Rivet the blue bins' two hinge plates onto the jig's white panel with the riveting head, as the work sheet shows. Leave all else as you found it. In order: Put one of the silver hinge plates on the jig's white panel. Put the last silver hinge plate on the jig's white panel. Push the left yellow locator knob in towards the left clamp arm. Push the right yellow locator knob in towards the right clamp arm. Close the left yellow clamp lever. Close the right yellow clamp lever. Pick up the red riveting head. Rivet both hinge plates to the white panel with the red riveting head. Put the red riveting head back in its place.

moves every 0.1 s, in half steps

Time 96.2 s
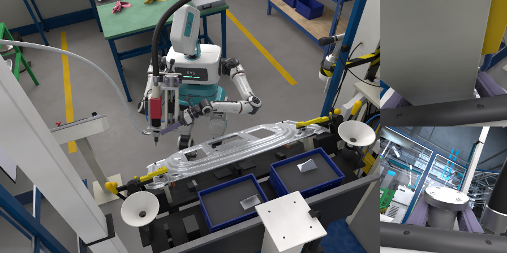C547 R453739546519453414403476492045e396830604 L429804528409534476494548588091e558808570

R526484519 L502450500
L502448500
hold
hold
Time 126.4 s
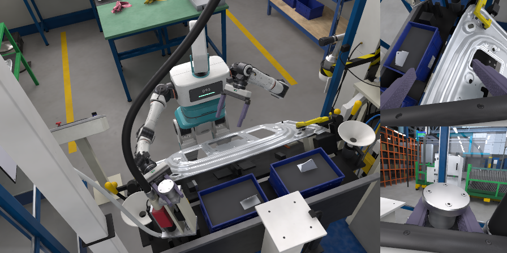C547 R460763398561495421421509439043e410802518 L518783516465578448426511566122e592783572

R488420519495492511500
R488420519495492513500
R488422521495492513500
R495430525
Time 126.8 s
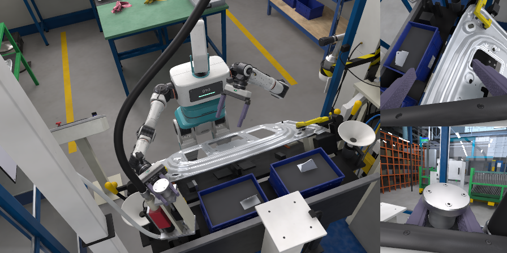C547 R457758396563491423424511436043e412797517 L518783515465578448426511566122e592783572

R501438526
hold
hold
hold
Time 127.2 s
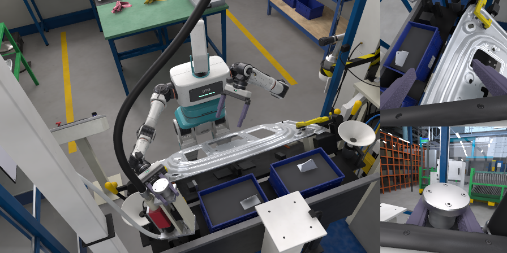C547 R457758396563491423424511436043e412796517 L518783515465578448426511566122e592783572

hold
R510448531498494520500
R514452535501490522500
R516454536501488522500
R516454538499488522500
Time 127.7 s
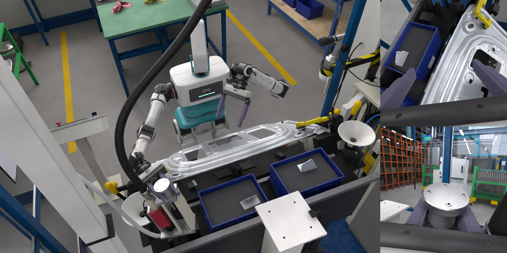C547 R458759397566494425426510434043e413795517 L518783515465578448426511566122e592783572

R516456538499488522500
R516458536501488522500
R516458536501486522500
R518456538499486522500
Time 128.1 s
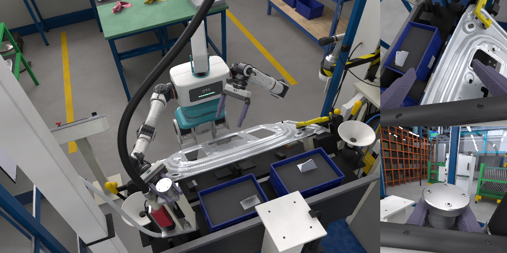C547 R461761399570497429429509430043e413794517 L518783515465578448426511566122e592783572

R519456540499486522500
R519458540501486524500
R519458540501486524500
R521460540499486522500
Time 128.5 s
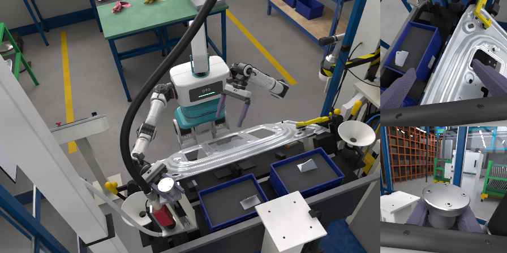C547 R463763401574500433433508426043e414792517 L518783515465578448426511566122e592783572

R521462540499486522500
R519460540499486522500
R514454539
hold
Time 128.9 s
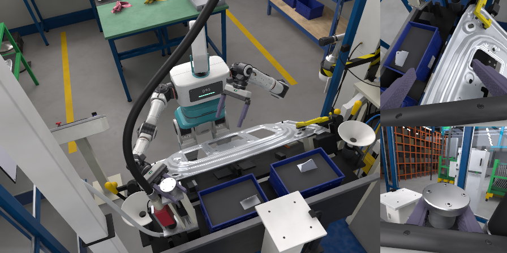C547 R465765403577502436436507423043e415791517 L518783515465578448426511566122e592783572

hold
R508454531
hold
hold
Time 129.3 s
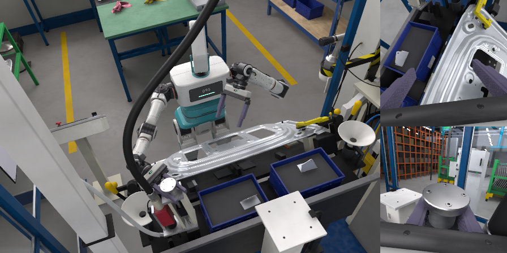C547 R465765402577502436436507423043e415791517 L518783515465578448426511566122e592783572

R510450535498492520500
R510454535
R512466535499490522500
R516480536499488522500
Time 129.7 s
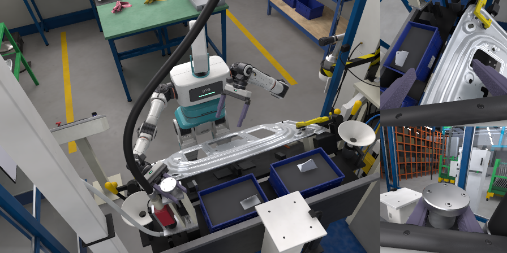C547 R465766403578503437437507423043e415791517 L518783516465578448426511566122e592783572

R518488538499486522500
R519490540498486520500
R516486538498486520500
R516486534500486520500
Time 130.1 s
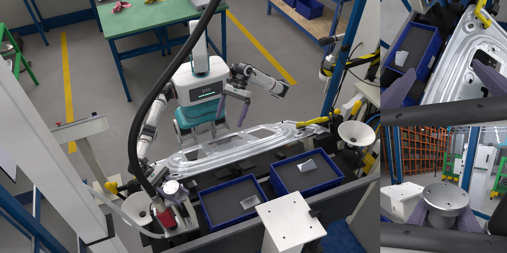C547 R467773404580505440440506420043e415794517 L518783516465578448426511566122e592783572

R516482532498488520500
R520482532498488520500
R519480528500490520500
R521480526500492520500
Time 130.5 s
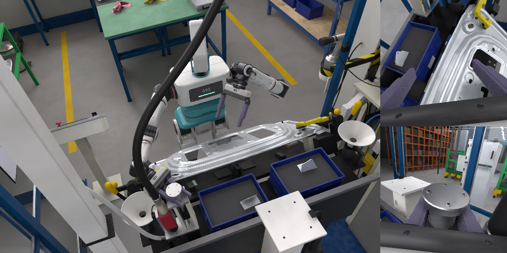C547 R469778405581509442442504419043e416795516 L518783516465578448426511566122e592783572

R525480521500492520500
R524480519501492522500
R525480521
R520482520500494518500
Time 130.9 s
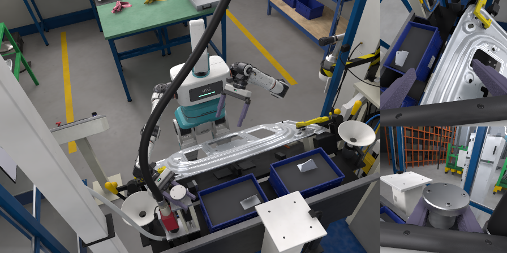C547 R473782404581513442441503419043e420792516 L518783516465578448426511566122e592783572

R518488518500494516500
R516492516500496514500
R516498516
R514504513501496510500
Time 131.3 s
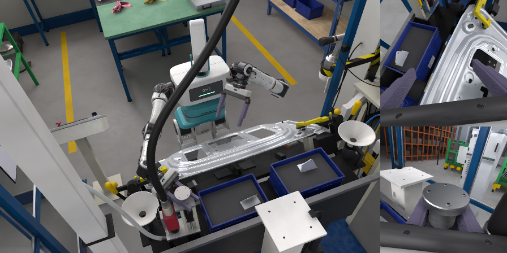C547 R477784403579517442441499419043e421793516 L518783516465578447426511566122e592783572

R511510509
R509512507503496508500
R507514507
R507514507
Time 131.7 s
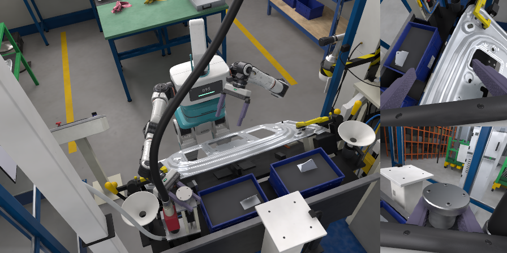C547 R478784403579518442441498419043e423791516 L518783517465577447426511566122e592783572

hold
hold
hold
R502498502500500500500
hold
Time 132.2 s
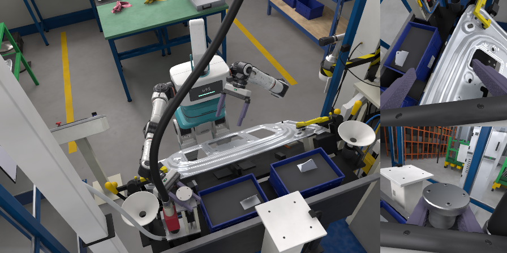C547 R478784403579518442441498419043e423791516 L518783517465577447426511566122e592783572

hold
hold
R502500504500500502515
R502500502500500502508
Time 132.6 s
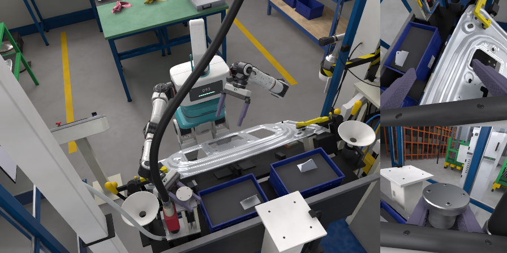C547 R478784403579518442441498419043e423791516 L518783517465577447426511566122e592783572

hold
hold
hold
hold
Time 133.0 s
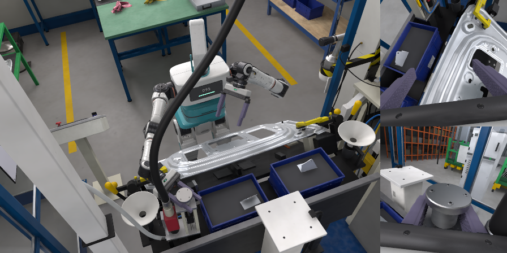C547 R478784403579517442441499419052e423790516 L518783517465577447426511566122e592783572

hold
R503504506
R505508509498498502500
R505506509498498500500
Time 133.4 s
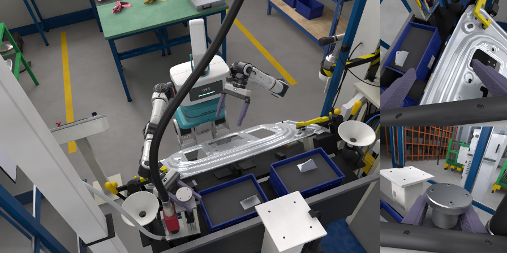C547 R478784404580516442442498419052e422793516 L518783517465577447426511566122e592783572

R503504506498502498500
R502502504497502494500
R502502504497502494500
R500502504497502494500
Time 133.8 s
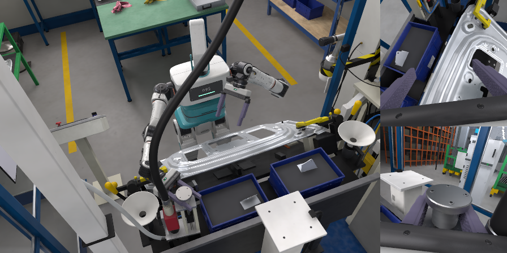C547 R478783405580511440440498420052e420799516 L518783517465577447426511566122e592783572

R501500506497502494500
R495500509497502494500
R485500514500500496504
R472502523500500498500
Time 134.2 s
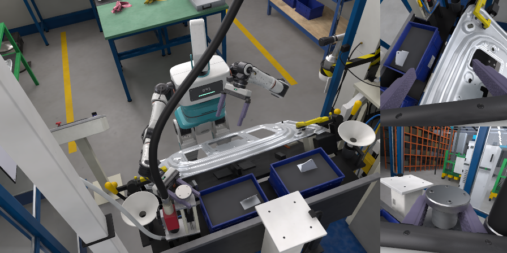C547 R476782407580506440440499420053e417804517 L519783517465577447426511566122e592783572

R457502531500502500503
R450500536
R452498538
R456496539500500500500
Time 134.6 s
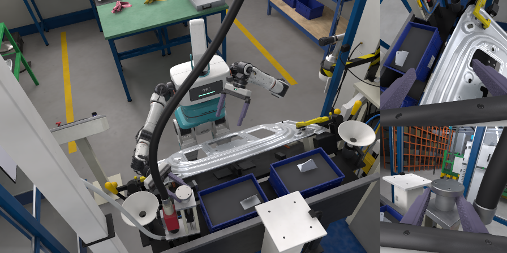C547 R466781415579506439439498421055e407812521 L518783517465577447426511566122e592783572

R456494541500504500507
R452490552500512498500
R451484564497520494513e414536556
R456484571495524494500
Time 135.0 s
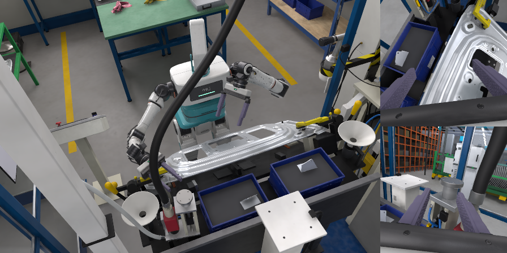C547 R455778427571504430430499429067e391820530 L518782517465577447426511566122e592783572

R460484573495524494513
R469486562496520496500
R477488545498516496500
R487492524
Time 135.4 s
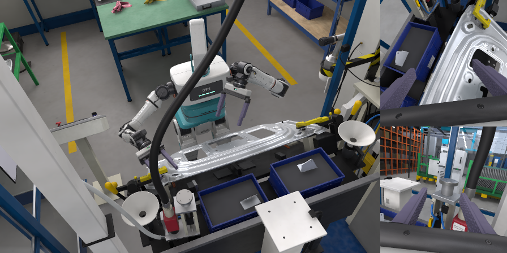C547 R449775439560500420420500440070e377822543 L518782517465577447426511566122e592783572

hold
R498500500500500500500
hold
R500500500
